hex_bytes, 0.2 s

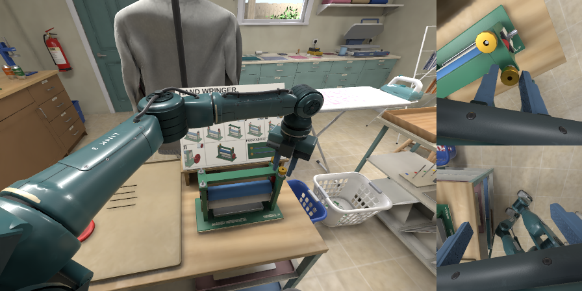R 391 216 90, 0 100 0, 42 0 -91, 110. L 189 358 370, 0 100 1, 82 0 -57, 30. Base. Head 21 36. Camera 572, 0 59 80, 100 0 0

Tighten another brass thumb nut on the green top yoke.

8008008008008008000008088058048087FB29BB94800800800800800
